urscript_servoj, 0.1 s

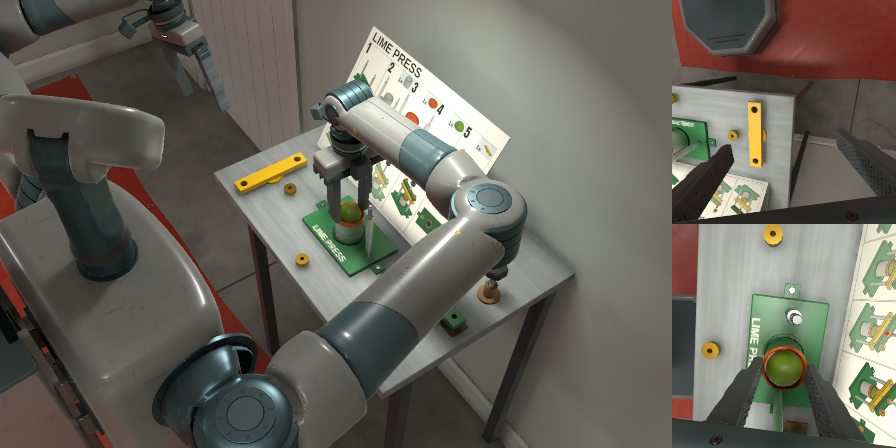R joints 89 -3 -93 86 -91 86 6, 539 151 86, 0 0 -100, 99 -12 0, 53. L joints 58 91 -49 112 105 -87 28, 449 513 187, 10 -26 -96, -8 96 -27, 128. Torso joints 661. Base. Camera -43 -534 1078, 41 51 -76, 77 -63 -1
servoj([1.5564, -0.0446, -1.6317, 1.5093, -1.5887, 1.5066, 0.1095]) # right
rq_move(149) # right
servoj([1.0197, 1.5849, -0.8493, 1.9551, 1.8395, -1.5272, 0.4884]) # left
rq_move(0) # left
set_torso([0.661])
set_base([0.000, 0.000, 0.0000])

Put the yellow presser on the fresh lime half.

servoj([1.0339, 1.4790, -0.8397, 1.9559, 1.7952, -1.5922, 0.5335]) # left
set_base([0.000, 0.000, 0.0006])
